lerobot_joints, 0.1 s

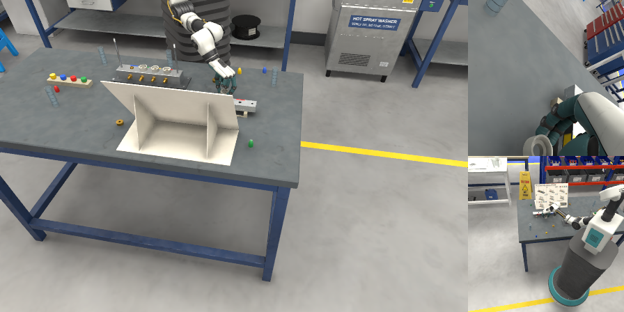R joints 33 -2 68 13 -66 -44, 620 -177 895, 13 -16 -98, 78 63 0, 27, tips 15 25 124, 24 67 125, 6 66 125, -10 40 57, -22 41 52. Torso joints 447. Base. Camera 1625 -722 1663, -60 36 -71, 50 87 1
{"j1.pos": 32.8, "j2.pos": -2.5, "j3.pos": 68.4, "j4.pos": 13.2, "j5.pos": -65.7, "j6.pos": -44.1, "grip.pos": 28, "thumb_x.pos": 15.0, "thumb_y.pos": 24.7, "thumb_z.pos": 124.0, "index_x.pos": 24.1, "index_y.pos": 67.4, "index_z.pos": 125.3, "middle_x.pos": 6.2, "middle_y.pos": 66.2, "middle_z.pos": 124.9, "ring_x.pos": -10.0, "ring_y.pos": 40.5, "ring_z.pos": 57.4, "little_x.pos": -21.7, "little_y.pos": 40.7, "little_z.pos": 52.0, "t1.pos": 446.5, "forward.pos": 0.0, "left.pos": 0.0, "turn_left.pos": 0.0}

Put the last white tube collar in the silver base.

{"j1.pos": 28.2, "j2.pos": -1.0, "j3.pos": 79.6, "j4.pos": 10.7, "j5.pos": -70.9, "j6.pos": -37.4, "grip.pos": 13, "thumb_x.pos": 16.9, "thumb_y.pos": 40.9, "thumb_z.pos": 119.8, "index_x.pos": 22.7, "index_y.pos": 58.3, "index_z.pos": 122.9, "middle_x.pos": 6.3, "middle_y.pos": 58.5, "middle_z.pos": 122.0, "ring_x.pos": -10.2, "ring_y.pos": 40.5, "ring_z.pos": 57.2, "little_x.pos": -21.5, "little_y.pos": 41.5, "little_z.pos": 51.2, "t1.pos": 446.5, "forward.pos": 0.1, "left.pos": 0.1, "turn_left.pos": 0.0}
